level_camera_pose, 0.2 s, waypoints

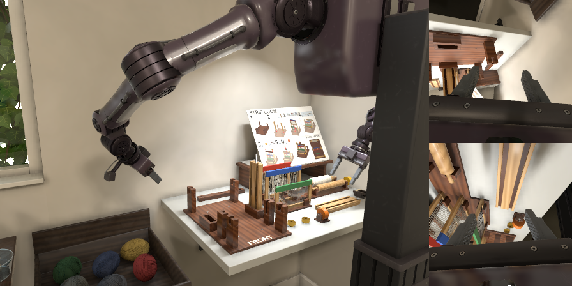R 529 408 1234, -50 85 -15, 60 21 -77, 80. L -215 320 996, 29 68 67, -75 -28 60, 70. Base. Camera 537, 0 21 98, 100 0 0
R632602559450585485560521423080 L446580499529568567425472560070 B500500500

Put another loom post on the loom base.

R633613557451584476551505414080
